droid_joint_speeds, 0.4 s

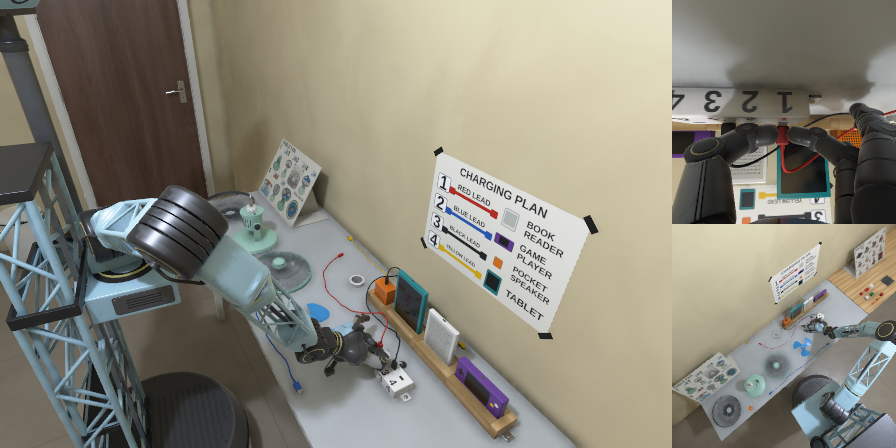R joints 74 61 34 119 -52 -27 -104, 662 -336 45, 81 13 -57, -12 99 5, 10, tips 0 -19 158, 30 94 176, 0 14 161, -30 94 176. Torso joints 500. Base. Camera 206 -1011 940, 36 78 -52, 91 -41 2

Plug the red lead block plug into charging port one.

[0.00, 0.00, 0.00, 0.00, 0.00, 0.00, 0.00, 0.86, 0.000, -0.012, 0.000, 0.000, 0.023, -0.012, 0.000, 0.018, 0.000, 0.000, 0.027, -0.015, 0.000, 0.000, 0.000, 0.000]
